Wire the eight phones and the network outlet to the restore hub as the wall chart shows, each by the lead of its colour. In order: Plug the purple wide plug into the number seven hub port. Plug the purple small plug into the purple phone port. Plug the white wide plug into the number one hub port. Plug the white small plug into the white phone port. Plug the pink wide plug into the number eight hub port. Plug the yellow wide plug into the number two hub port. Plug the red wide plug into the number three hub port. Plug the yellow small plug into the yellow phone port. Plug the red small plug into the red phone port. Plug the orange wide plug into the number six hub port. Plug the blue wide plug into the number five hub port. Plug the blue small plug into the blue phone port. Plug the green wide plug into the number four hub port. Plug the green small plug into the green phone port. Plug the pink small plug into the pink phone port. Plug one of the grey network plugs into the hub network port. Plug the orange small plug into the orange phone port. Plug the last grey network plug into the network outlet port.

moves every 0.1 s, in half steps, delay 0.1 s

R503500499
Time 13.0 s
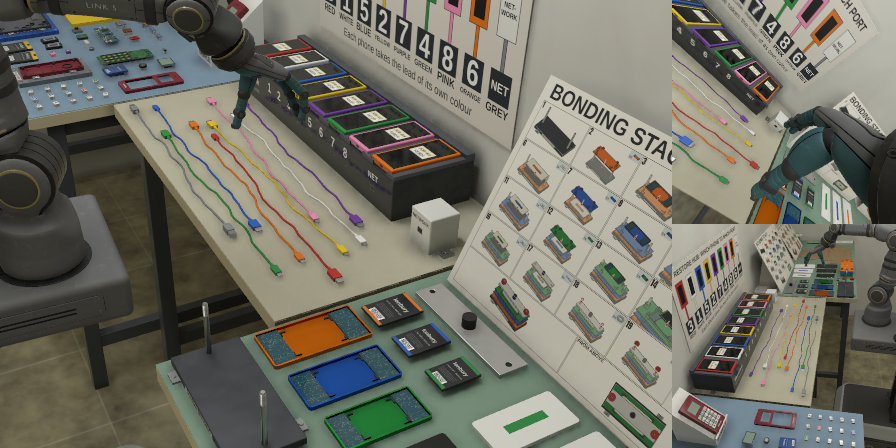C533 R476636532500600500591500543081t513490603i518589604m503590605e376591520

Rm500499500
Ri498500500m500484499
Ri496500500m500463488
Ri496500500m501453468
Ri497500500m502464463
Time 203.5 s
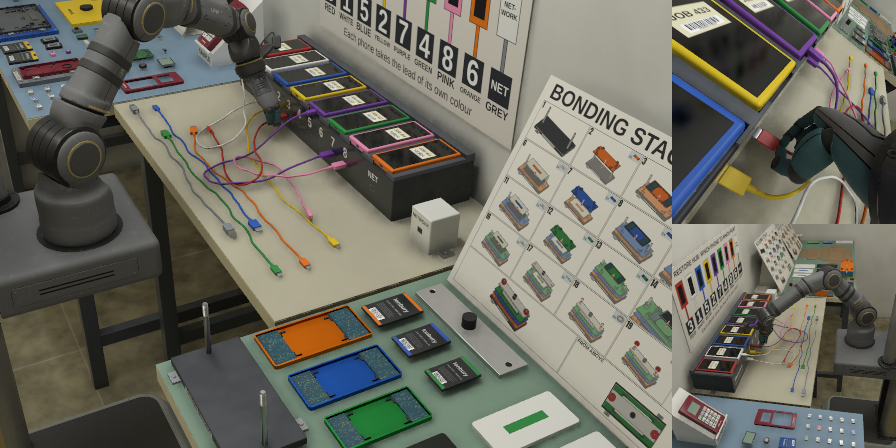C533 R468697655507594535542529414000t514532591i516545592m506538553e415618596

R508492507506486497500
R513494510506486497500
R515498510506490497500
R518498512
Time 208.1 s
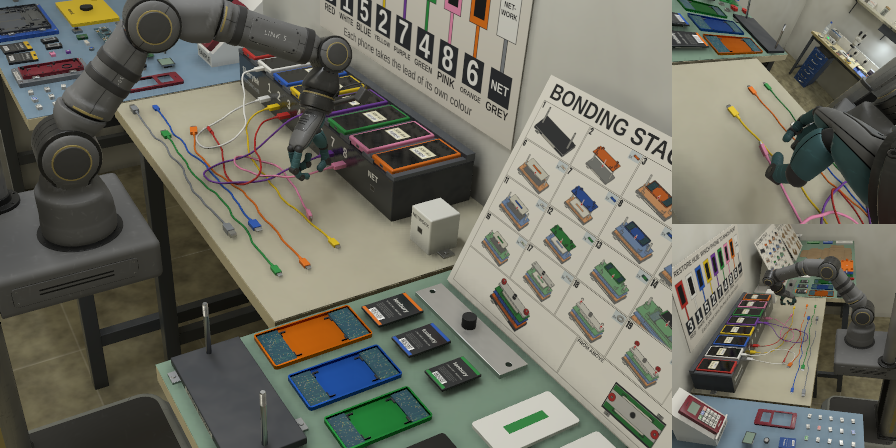C533 R493685571521597491426509433010t515523590i514556592m506536563e428617577

R533562408497530505500
R523556435499518502500
R511538463
R505520482498504499500
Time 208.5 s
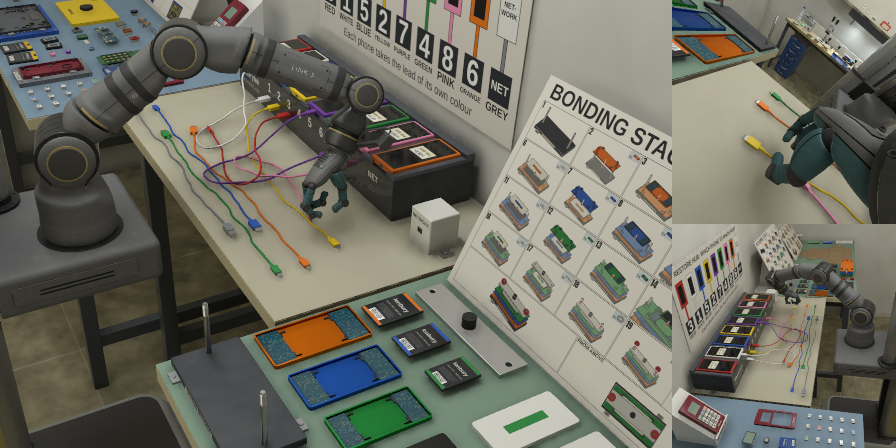C533 R499694554514598485414505450010t515523590i514556592m506536563e438626574

hold
hold
hold
R501520498500496500500t500502500i500498500
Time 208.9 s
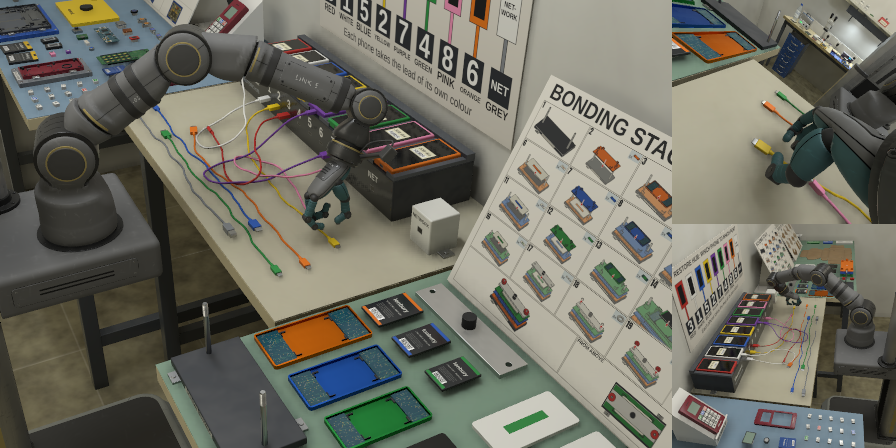C533 R500697552514598484413505451010t515523590i514556592m506536563e440628573

R501538494500492500500t500502499i501497499m500500499
R501544494t500508497i501491496m500500498
R500532496t500501499i500498499m499500500
R500518500t500506498i501494498m500500499
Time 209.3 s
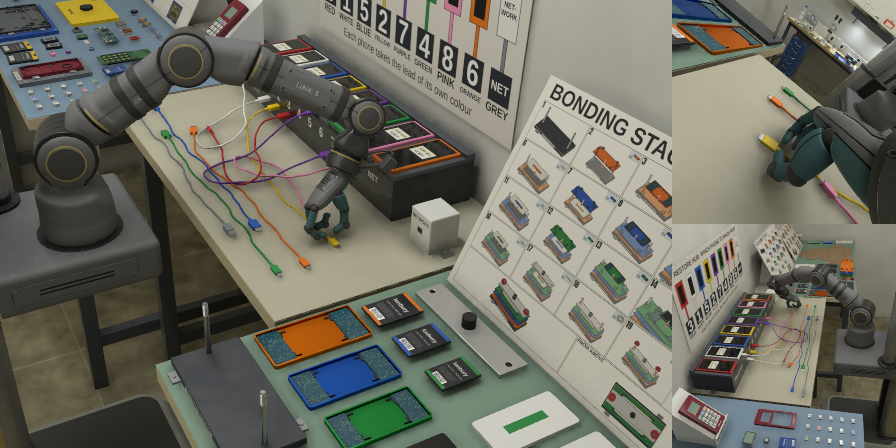C533 R500703551515598485415505448003t515527589i515550589m506536561e440629573

R500510500t500497502i499504503m500500501
R500506500i499504502
Ri499505502
Ri499505502
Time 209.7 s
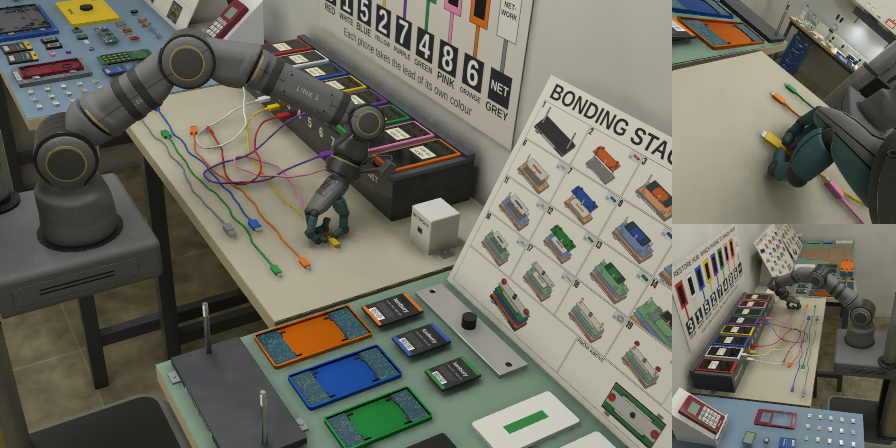C533 R500704551515598485415505448005t515526590i515551590m505536562e441630573

hold
Rt500498501i499505502
Rt500502501i500500502
R499502502t500504500i500497501
hold
Rt500504500i500496501
Rt500503500i501496501
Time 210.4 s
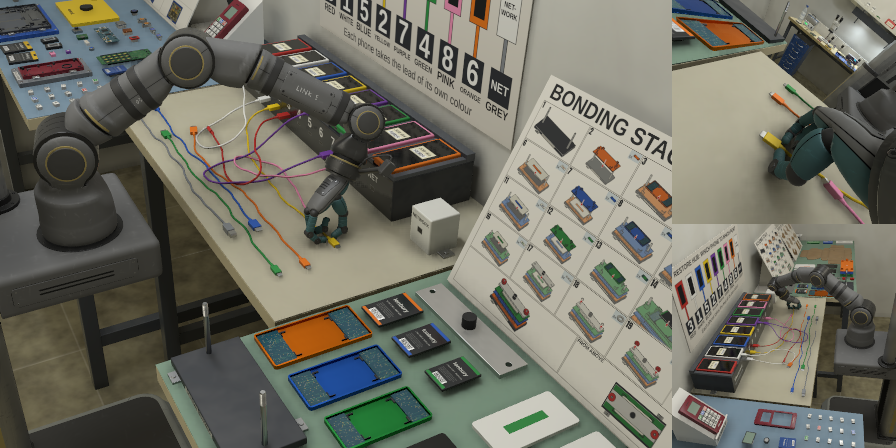C533 R499704551515598485415505448002t515529590i515550591m505536562e441630574

Rt500503500i501496501
Rt500502498i500497498
R502504501t501510494i501490494m500500498
Rt502517489i503484489m500500497
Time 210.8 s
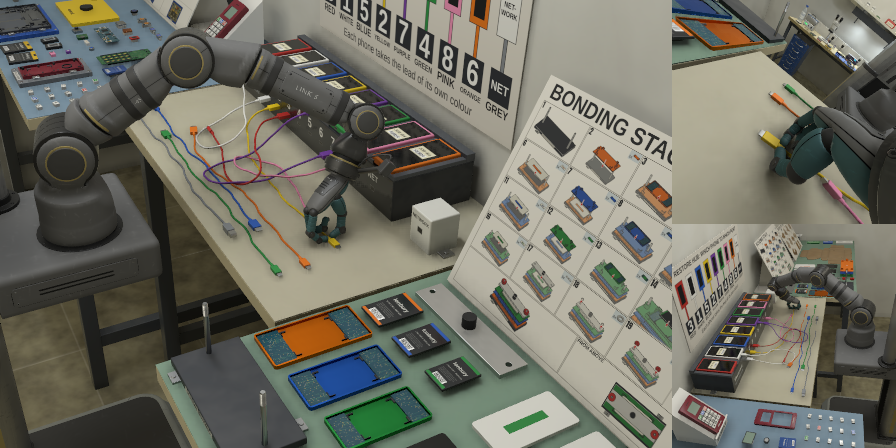C533 R499704551515598485415505448000t515532590i516546591m505536562e441630574

Rt503518488i504483488
Rm500500497
Rt503518488m500500497
hold
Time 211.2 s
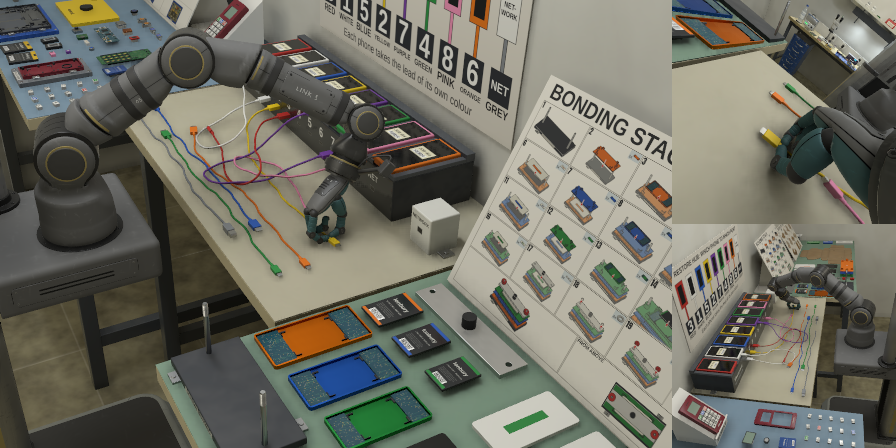C533 R499704551515598485415505448000t515533589i516545590m506536559e441630574

Ri504483488m500500497
hold
R500498500
R502490501m500500498
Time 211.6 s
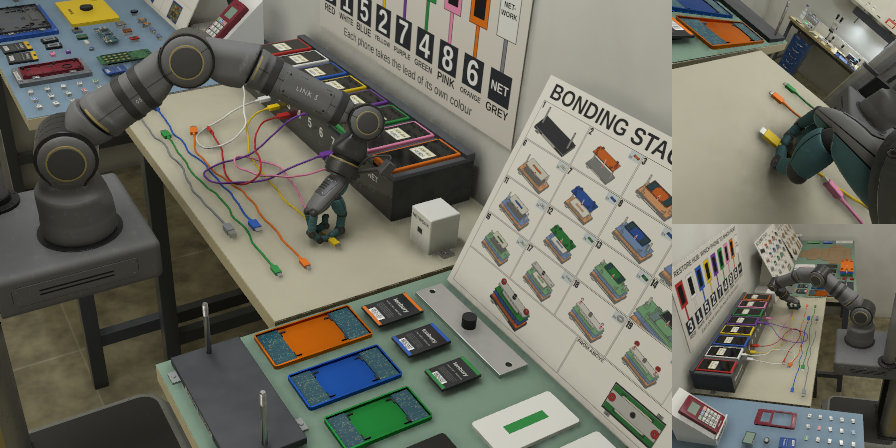C533 R499704551515598485415505448000t515533589i516545590m506536556e441630574

R500470504500498500500e492486493
R497448510500494500500t502516490i503485490m500501498
R488426530500484500500t501512494i502489494m500501498
R481414556499470502500t501509496i502492496
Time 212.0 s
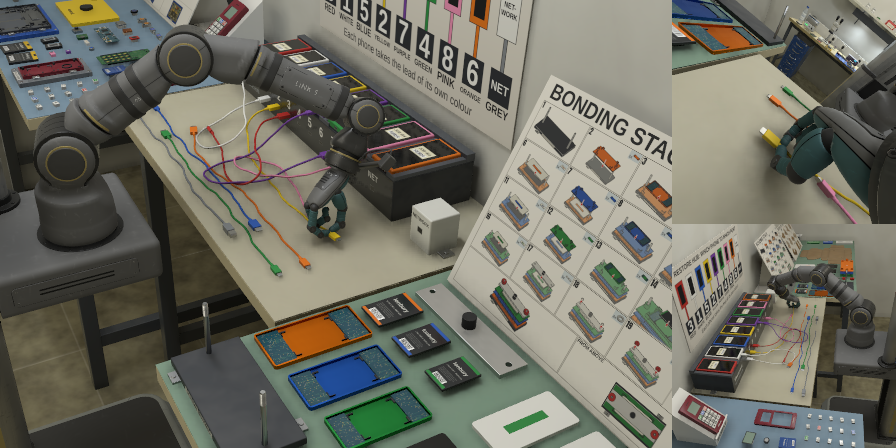C533 R499700552515598485415505447000t515533590i516545591m506537554e439628573

R469416584499456502500t501509495i502491495m500501499
R462430600499444502500
R457450614499440502500t502512493i503489493
R456468620499438502500t502514491i503487491
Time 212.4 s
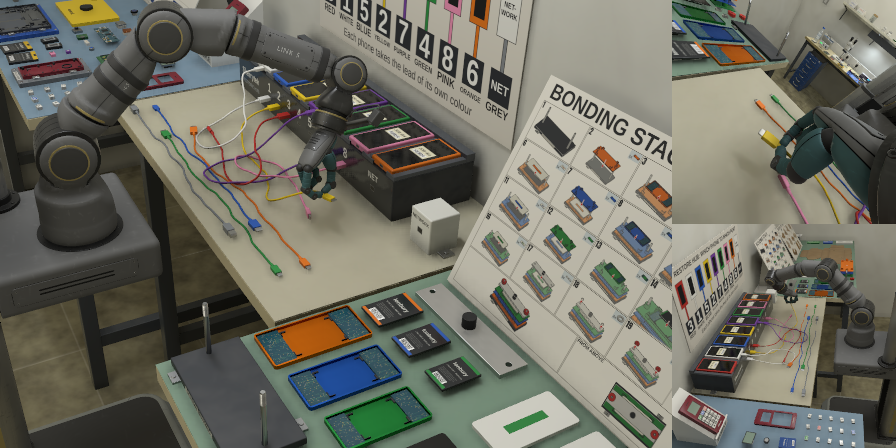C533 R495687564518598488429505430000t515533591i516545591m506538552e430618576

R455482626498436503500t502516490i503485490m500500501
R455488626498436503500t503518488i504484488
R455492626499436502500t503519486i504482486
R455492626499438502500t503520486
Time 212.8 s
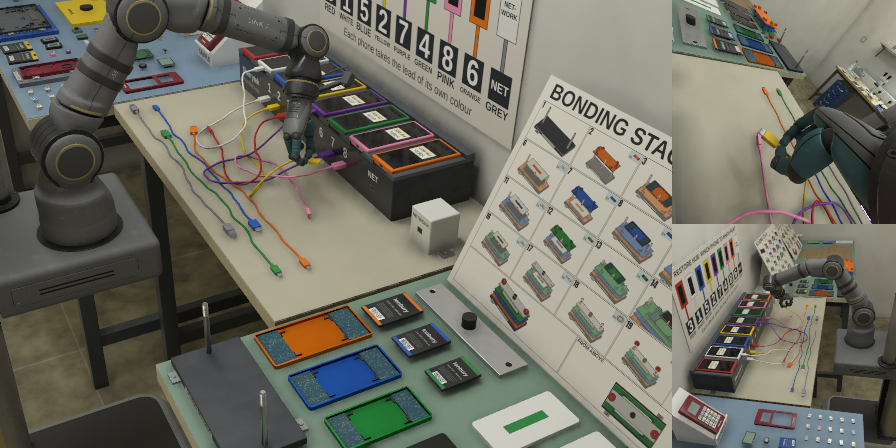C533 R487682585520598494460503408000t515533590i516545591m506538553e419612580

R455492626499438502500
R455492626499438502500
R455492626499436502500
R455492626497436501500t502517489i503484489m500500499
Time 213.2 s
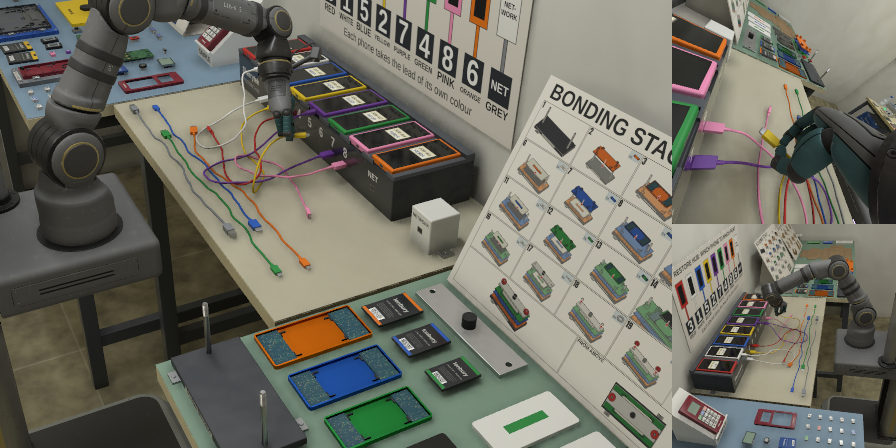C533 R479681607520598501496502400000t515533590i516545591m506538553e413610584

R457492627498438499500t501513492i502488492
R458494625498442499500t501510494i502490494e493510526
R465498620500452500500
R477506611500464500500
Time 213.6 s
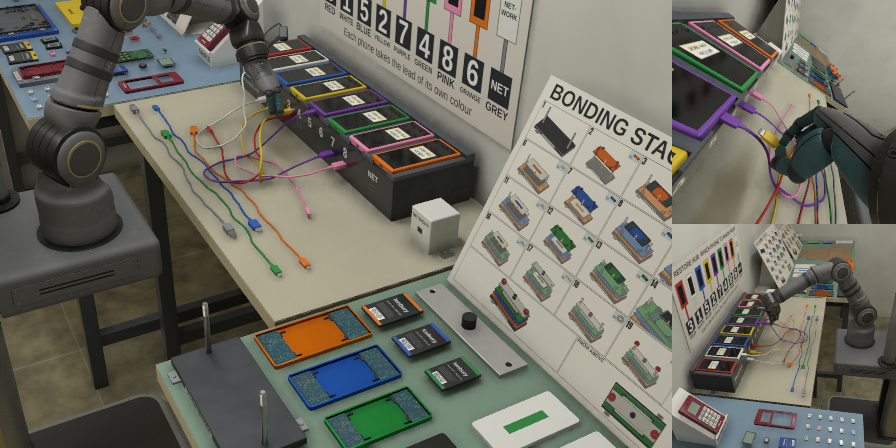C533 R471680629518598507533500406000t515533591i516545592m506538552e409611588

R498514586502478501500
R517520555
R521516528t501511493m500500501
R517510511t501510494
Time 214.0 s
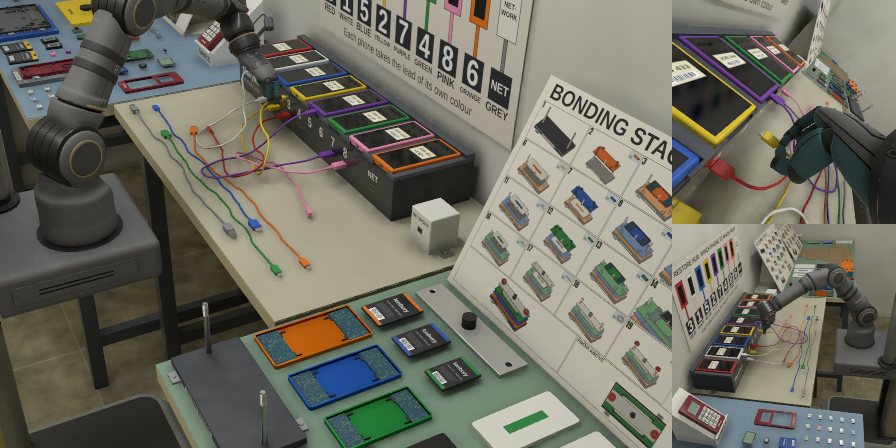C533 R470682646517598509548500412000t515533591i516545592m506538552e413617596

hold
hold
hold
hold
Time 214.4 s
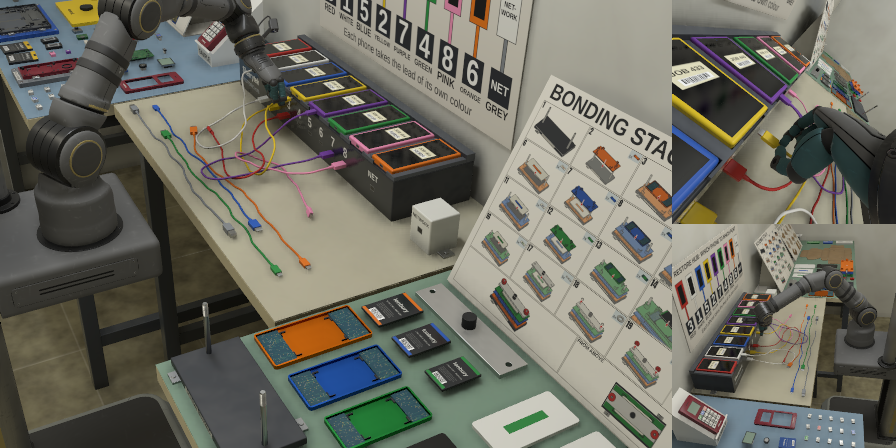C533 R471683647517598510548500412000t515533591i516545592m506538553e413618597

hold
hold
hold
hold
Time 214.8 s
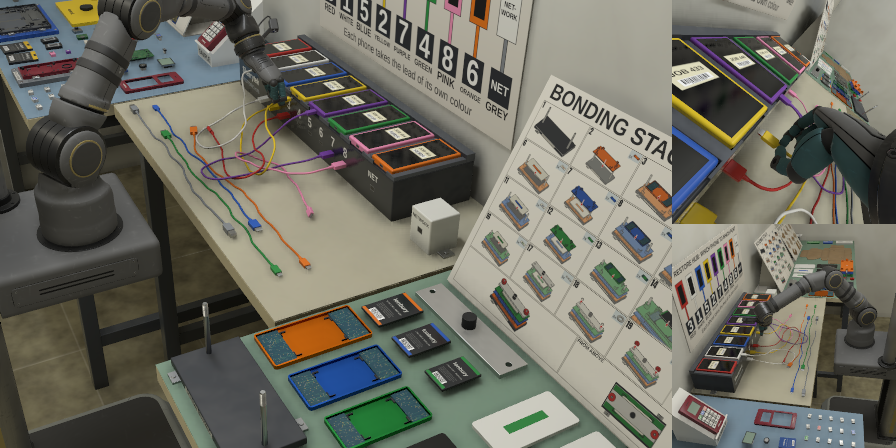C533 R471683647517598510548501412000t515533591i516545592m506538553e413618597

hold
hold
hold
hold
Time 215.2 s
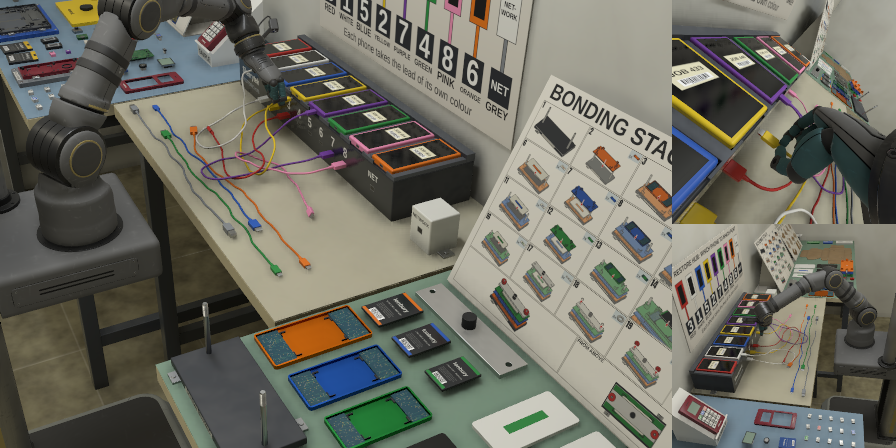C533 R471683647517598510548501412000t515533591i516545592m506538553e413618597

hold
hold
hold
hold
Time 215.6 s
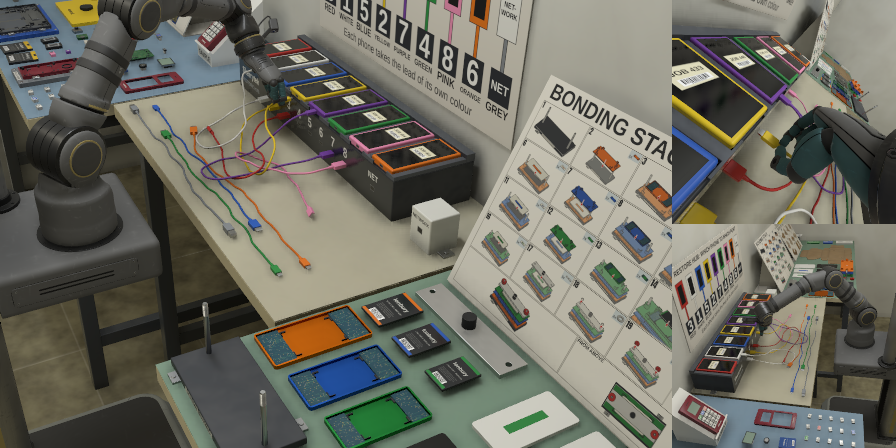C533 R471683647517598510548501412000t515533591i516545592m506538553e413618597

hold
hold
R508498502
R513498505
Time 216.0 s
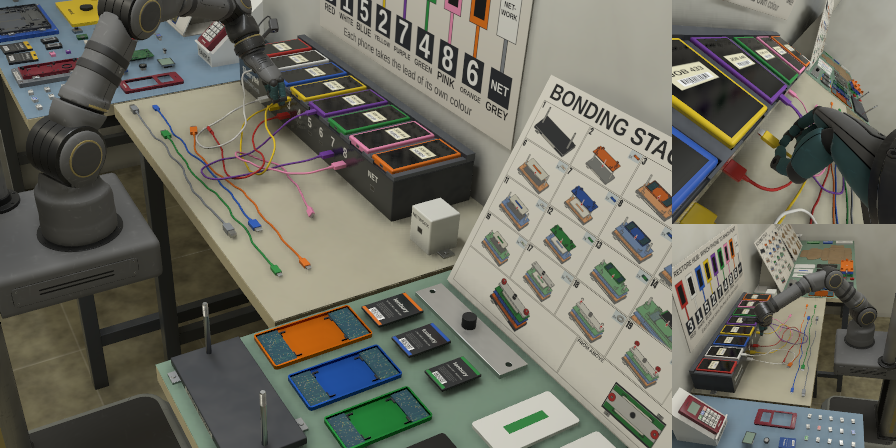C533 R471683647517598510548501412000t515533591i516545592m506538553e413618597

R515498506
R513498505
R511498504
R511498504
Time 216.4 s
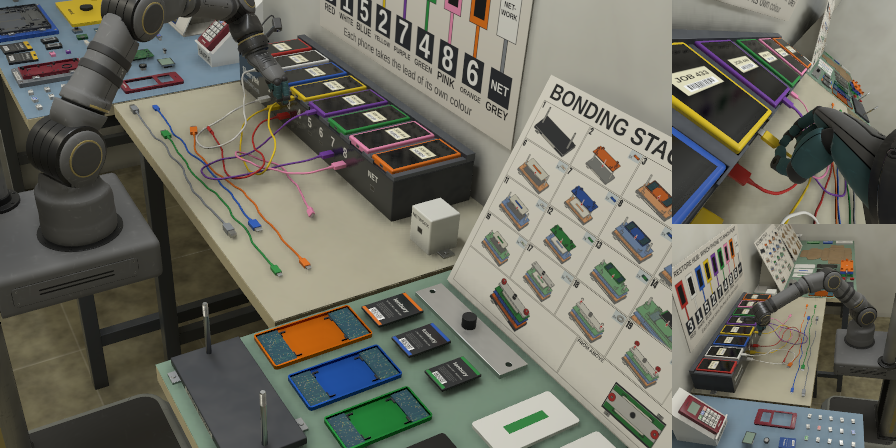C533 R473683648517598510548501412000t515533591i516545592m506538553e414619598

hold
Rt501511493i502489493
Rt502513492i503487492
Rt502515490i503486490
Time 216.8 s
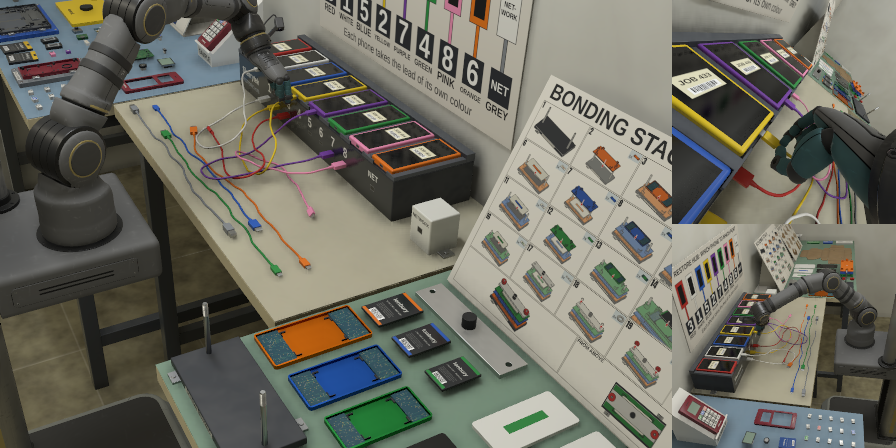C533 R474683649517598510548501412000t515533591i516545592m506538553e415620599

Rt503517488i503484488
Rt503519487i504483487
Rt504521485i505481485
hold
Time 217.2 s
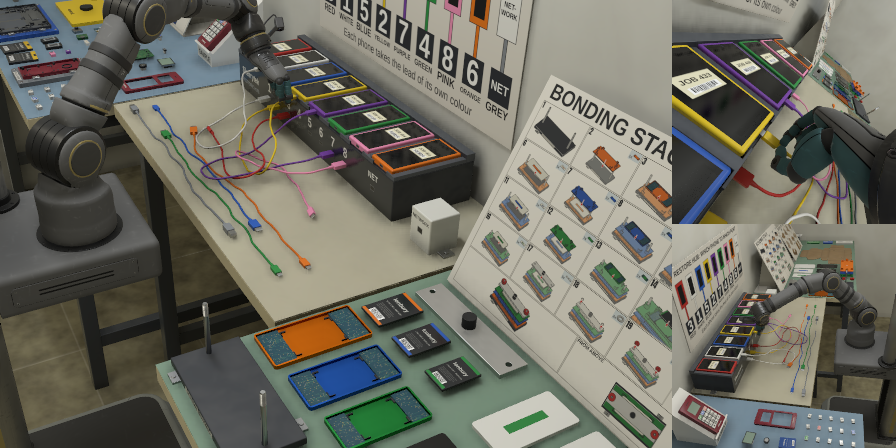C533 R474683649517598510548501412000t514533591i516545592m506538553e415620599

hold
hold
hold
hold
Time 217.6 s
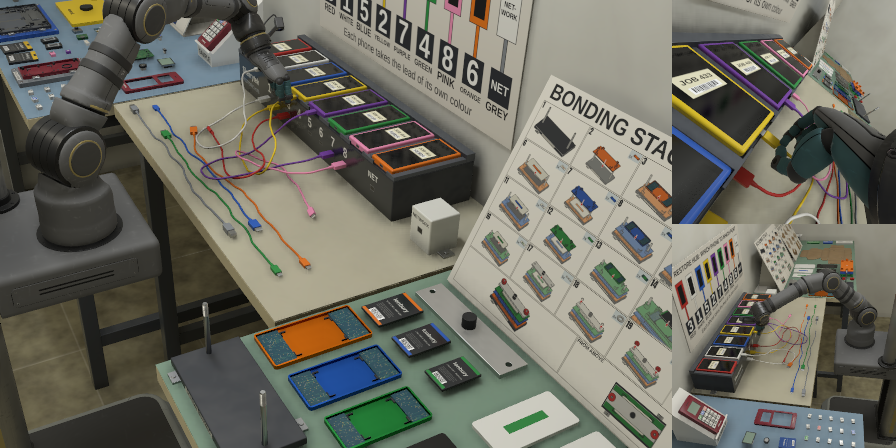C533 R474683649517598510548501412000t514533591i516545592m506538553e415620599

R507496504
R512494507
R517494510
R521498512
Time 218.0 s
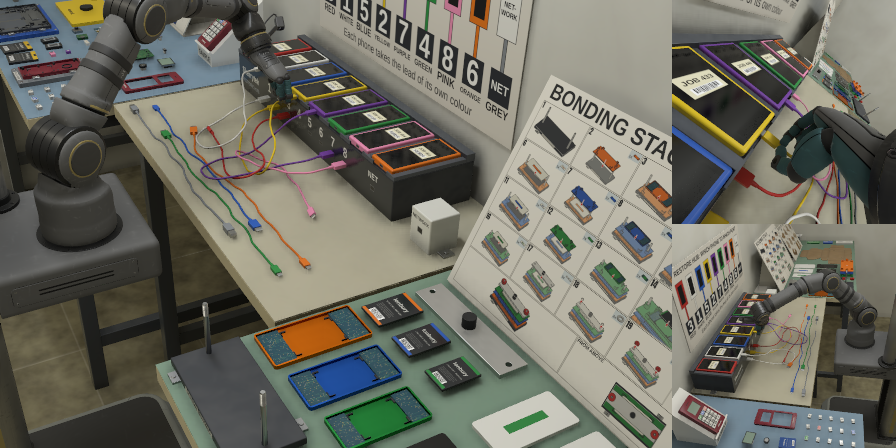C533 R474682649517598510548501412000t514533591i516545592m506538553e415620599

R517498510
hold
R511500504
R506500501
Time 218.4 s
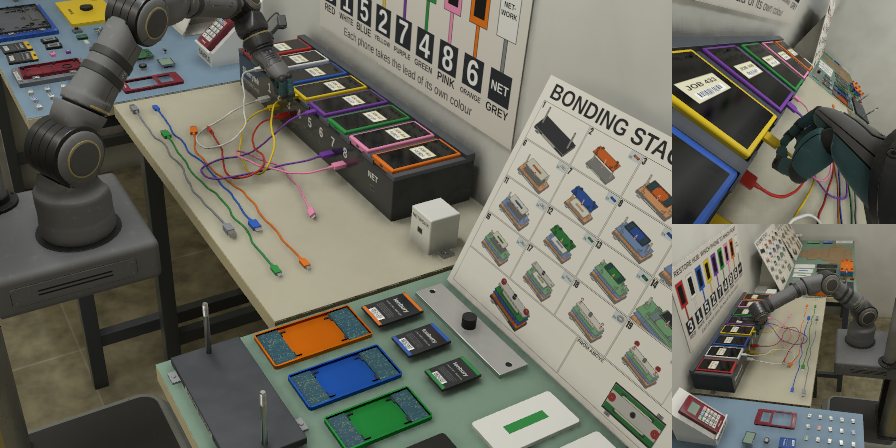C533 R475682650516598509548500412000t513534591i516545592m506538553e416622600

R504500497
R502500497
hold
hold
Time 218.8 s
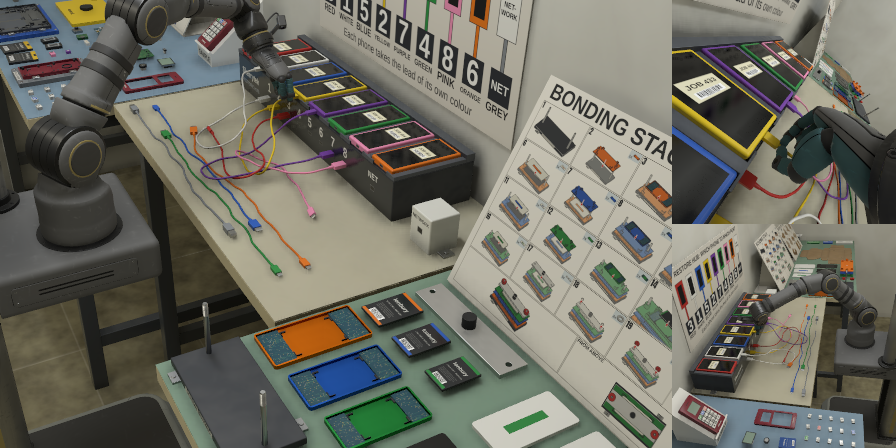C533 R475682649517598510548501412000t514534591i516545592m506538553e415621599

hold
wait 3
Rt504519486i504482486
Rt503510492i503490492m500500502
Rt501497498i500504498m500498506
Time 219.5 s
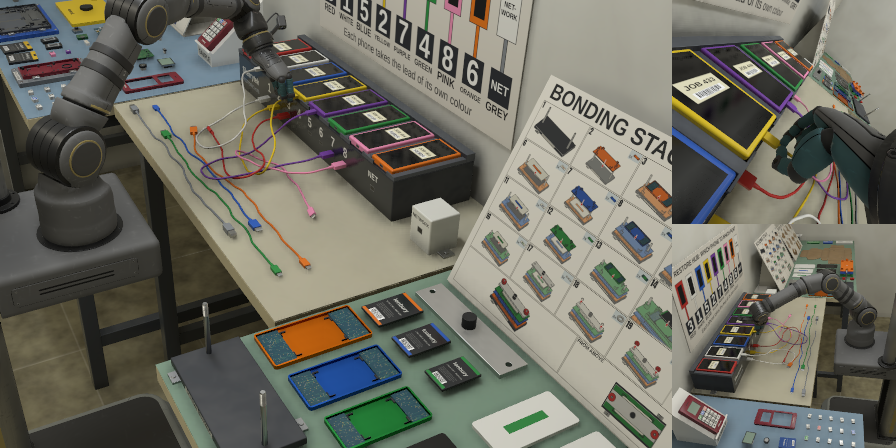C533 R475682649517598510548501412000t513534591i516545592m506538553e415621599

Rt501490500i499510500m500499505
Rt501489500i499512500
R501500498t501489501i499510501m500500502
Rt500495500i499503500m500500505
